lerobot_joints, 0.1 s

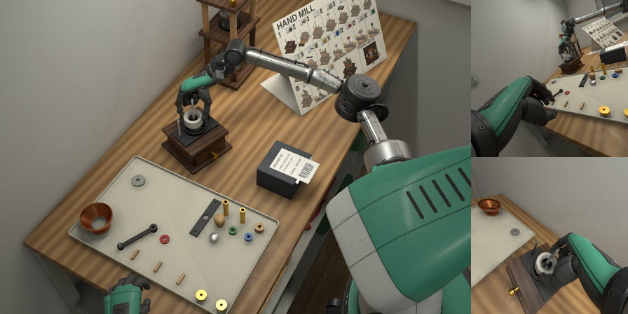R joints 107 71 -83 72 103 -64 4, 619 -434 986, 0 29 -96, 100 3 0, 30, tips 15 16 124, 14 78 125, 6 45 63, -10 43 56, -22 41 51. L joints 66 47 -42 94 114 -57 -35, 565 85 968, 1 -55 -83, -41 76 -51, 16, tips 15 -32 124, 21 -62 125, 4 -62 125, -13 -63 122, -28 -65 109. Torso joints 177. Base. Camera 256 473 2004, 16 -61 -78, -97 -25 -1
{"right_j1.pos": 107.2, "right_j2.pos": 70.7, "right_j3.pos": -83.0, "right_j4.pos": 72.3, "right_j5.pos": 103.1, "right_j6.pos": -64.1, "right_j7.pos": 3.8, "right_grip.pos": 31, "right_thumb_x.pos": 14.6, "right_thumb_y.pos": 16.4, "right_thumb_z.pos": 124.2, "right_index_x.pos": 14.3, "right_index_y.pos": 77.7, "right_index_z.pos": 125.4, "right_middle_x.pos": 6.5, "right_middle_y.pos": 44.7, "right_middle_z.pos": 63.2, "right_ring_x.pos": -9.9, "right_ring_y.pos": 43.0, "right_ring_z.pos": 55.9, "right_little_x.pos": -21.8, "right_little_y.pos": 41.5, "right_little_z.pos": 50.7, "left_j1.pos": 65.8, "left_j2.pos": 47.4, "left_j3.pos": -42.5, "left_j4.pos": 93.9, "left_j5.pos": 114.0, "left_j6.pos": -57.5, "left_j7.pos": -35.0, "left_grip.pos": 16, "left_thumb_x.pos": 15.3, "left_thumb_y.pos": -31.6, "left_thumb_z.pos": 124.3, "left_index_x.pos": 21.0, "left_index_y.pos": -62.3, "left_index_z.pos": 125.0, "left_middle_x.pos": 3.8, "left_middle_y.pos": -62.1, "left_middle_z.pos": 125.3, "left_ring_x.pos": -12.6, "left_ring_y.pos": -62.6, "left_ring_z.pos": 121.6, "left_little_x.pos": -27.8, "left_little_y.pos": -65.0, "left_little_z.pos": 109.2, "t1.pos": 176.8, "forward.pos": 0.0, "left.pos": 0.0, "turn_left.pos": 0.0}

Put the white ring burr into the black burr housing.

{"right_j1.pos": 106.5, "right_j2.pos": 71.1, "right_j3.pos": -83.0, "right_j4.pos": 72.8, "right_j5.pos": 103.2, "right_j6.pos": -63.3, "right_j7.pos": 3.7, "right_grip.pos": 15, "right_thumb_x.pos": 16.4, "right_thumb_y.pos": 38.6, "right_thumb_z.pos": 120.0, "right_index_x.pos": 17.0, "right_index_y.pos": 55.5, "right_index_z.pos": 121.3, "right_middle_x.pos": 6.5, "right_middle_y.pos": 44.8, "right_middle_z.pos": 63.2, "right_ring_x.pos": -10.2, "right_ring_y.pos": 42.4, "right_ring_z.pos": 56.2, "right_little_x.pos": -21.4, "right_little_y.pos": 41.5, "right_little_z.pos": 50.6, "left_j1.pos": 65.7, "left_j2.pos": 47.4, "left_j3.pos": -42.5, "left_j4.pos": 93.9, "left_j5.pos": 114.0, "left_j6.pos": -57.5, "left_j7.pos": -35.1, "left_grip.pos": 16, "left_thumb_x.pos": 15.4, "left_thumb_y.pos": -31.4, "left_thumb_z.pos": 124.3, "left_index_x.pos": 21.0, "left_index_y.pos": -62.4, "left_index_z.pos": 124.8, "left_middle_x.pos": 3.9, "left_middle_y.pos": -62.6, "left_middle_z.pos": 125.0, "left_ring_x.pos": -12.6, "left_ring_y.pos": -63.1, "left_ring_z.pos": 121.7, "left_little_x.pos": -27.8, "left_little_y.pos": -64.2, "left_little_z.pos": 109.2, "t1.pos": 176.8, "forward.pos": -0.1, "left.pos": -0.1, "turn_left.pos": 0.0}
